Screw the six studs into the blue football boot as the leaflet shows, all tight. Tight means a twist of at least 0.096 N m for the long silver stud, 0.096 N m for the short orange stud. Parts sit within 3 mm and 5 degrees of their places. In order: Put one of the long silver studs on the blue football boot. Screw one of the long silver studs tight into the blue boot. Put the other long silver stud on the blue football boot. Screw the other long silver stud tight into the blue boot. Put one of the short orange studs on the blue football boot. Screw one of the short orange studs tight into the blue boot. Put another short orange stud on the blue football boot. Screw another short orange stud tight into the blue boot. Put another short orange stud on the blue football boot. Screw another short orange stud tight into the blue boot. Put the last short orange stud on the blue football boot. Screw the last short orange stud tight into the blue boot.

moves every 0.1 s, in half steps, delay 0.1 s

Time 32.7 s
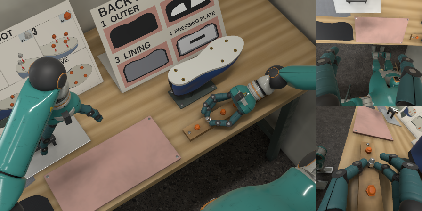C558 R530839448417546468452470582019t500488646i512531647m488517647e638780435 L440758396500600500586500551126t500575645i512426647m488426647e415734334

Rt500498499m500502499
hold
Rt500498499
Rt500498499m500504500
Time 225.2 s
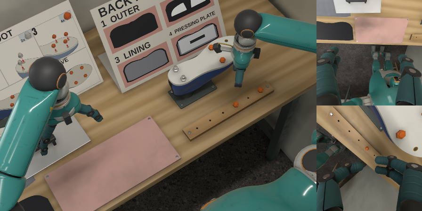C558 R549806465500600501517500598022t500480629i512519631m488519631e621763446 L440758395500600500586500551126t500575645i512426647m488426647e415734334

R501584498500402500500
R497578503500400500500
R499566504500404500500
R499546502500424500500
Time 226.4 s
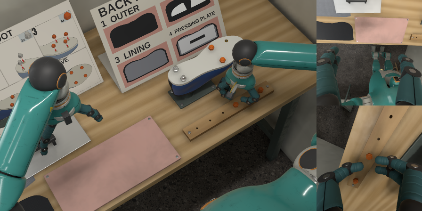C558 R550834462500600499412500547022t500480629i512519631m488519631e623774445 L440757395500600500586500551126t500575645i512426647m488426647e415734334

R500532500502498501500
R500526500
R498520499500500500500
R500514500
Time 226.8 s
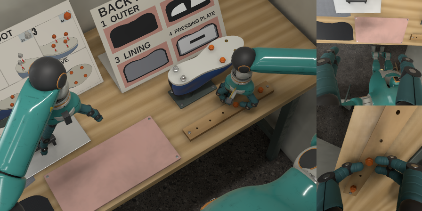C558 R550842462500600500411500546022t500480629i512519631m488519631e623777446 L440758395500600500586500551126t500575645i512426647m488426647e415734334

R500508500
hold
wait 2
Rt500504501i500495500m500495500
hold
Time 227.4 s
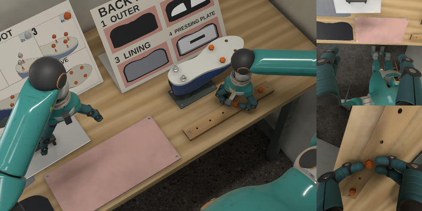C558 R550843462500600500411500546022t500480629i512519631m488519631e623778446 L440758396500600500586500551126t500575645i512426647m488426647e415734334

Rt500504500i500495500m500495500
Rt500504500i500495500m500494500
Ri500495500m500494500
Rt500503500i500495500m500494500
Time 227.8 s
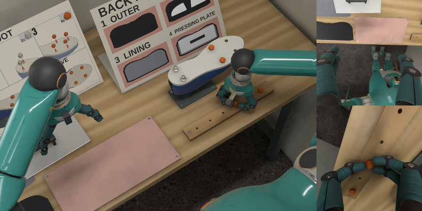C558 R550843462500600500411500546011t500485630i512513631m488513631e623778446 L440758396500600500586500551126t500575645i512426647m488426647e415734334

Rt500498500i500495500m500494500
Rt500500499i500499500m500496499
R502502501t500503498i500499499m500498498
hold
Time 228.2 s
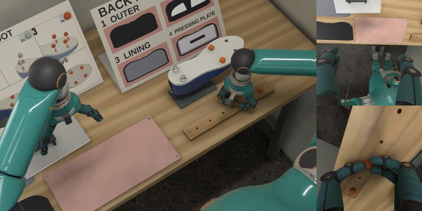C558 R550843462500600500411500546007t500484630i512510631m488509632e623778446 L440758396500600500586500551126t500575645i512426647m488426647e415734334

Rt500505499i500498499m500497498
Rt500504499
R500498500
R500494500
R500486500
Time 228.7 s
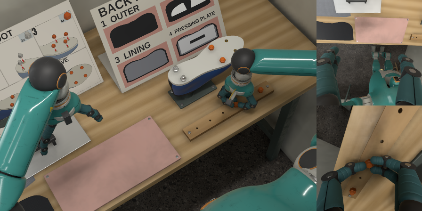C558 R550843462500600500411500546007t500486630i512510631m488509632e623778446 L440758396500600500586500551126t500575645i512426647m488426647e415734334

R500480500
R500474500
R500466500
R501448498500492500500
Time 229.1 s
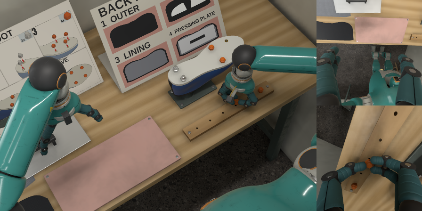C558 R550838462500600500411500546007t500486630i512510631m488509632e623776445 L440758396500600500586500551126t500575645i512426647m488426647e415734334

R501426496500478500500
R501412496500454500500
R501408496500422500500
R501410504499402497500
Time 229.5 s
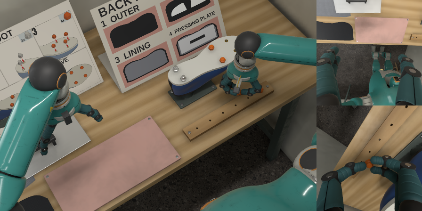C558 R550821462499600500403499522007t500486630i512510631m488509632e624771445 L440757395500600500586500551126t500575645i512426647m488426647e415734334

R502412515499396497500e481472507
R499428535500398500500
R499454563500400500500
R499478579500402500500i500496498m500497498
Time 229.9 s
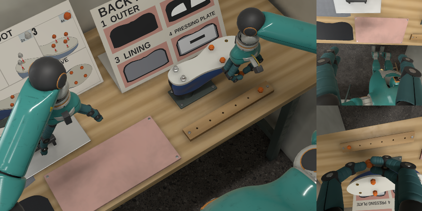C558 R550804467500600500414500448007t500486630i512510631m488509632e621765446 L440757395500600500586500551126t500575645i512426647m488426647e415734334

R498492587500402500500
R497500583503406499500e464496514
R497500577503414499500e467488511
R498498568502426501500e467490511
